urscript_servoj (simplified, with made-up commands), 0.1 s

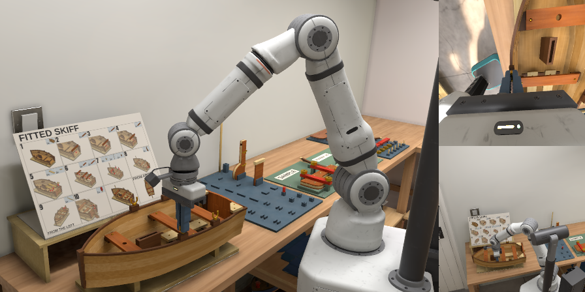R joints -30 20 116 0 45 144, 453 229 181, 0 0 -100, 91 -41 0, 4. Torso joints 528. Camera 46 1097 698, 33 -89 -30, -93 -36 4
servoj([-0.5261, 0.3413, 2.0246, 0.0014, 0.7796, 2.5188])
rq_move(246)
set_torso([0.528])

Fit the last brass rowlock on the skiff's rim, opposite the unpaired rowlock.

servoj([-0.5263, 0.3488, 2.0283, 0.0015, 0.7687, 2.5188])
rq_move(255)
